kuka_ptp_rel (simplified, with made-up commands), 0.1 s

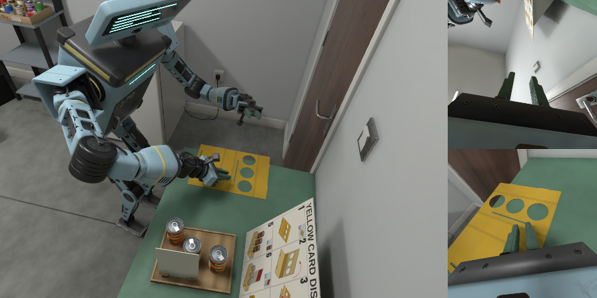R joints 128 41 -130 107 14 -15 -96, 591 -120 866, 57 57 -59, 71 -70 0, 14. L joints 49 24 -15 88 -45 47 98, 597 153 970, 45 -82 36, 90 41 -17, 32. Torso joints 397. Base. Camera 789 -795 1723, -22 67 -71, 92 39 8

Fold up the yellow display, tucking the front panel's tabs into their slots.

R: PTP_REL {A1 -0.09, A2 1.75, A3 -0.34, A4 -0.03, A5 -1.79, A6 3.62, A7 -1.44}
R: GRIP(10.6)
L: PTP_REL {A1 0.23, A2 0.46, A3 -0.97, A4 -0.31, A5 0.45, A6 -1.12, A7 2.66}
